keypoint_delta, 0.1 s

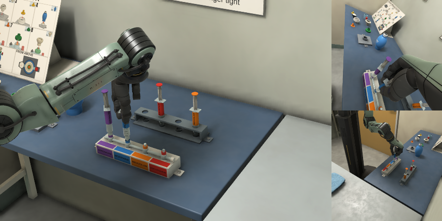R -150 765 1232, -3 100 -8, -23 8 97, 8, tips 20 41 149, 31 68 150, 8 68 150, -14 52 67. Base. Camera 903, -3 52 85, 100 5 0

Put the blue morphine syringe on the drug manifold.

R501502500494501508502500493t500510497i499498499m500493497r500500500 B500500500
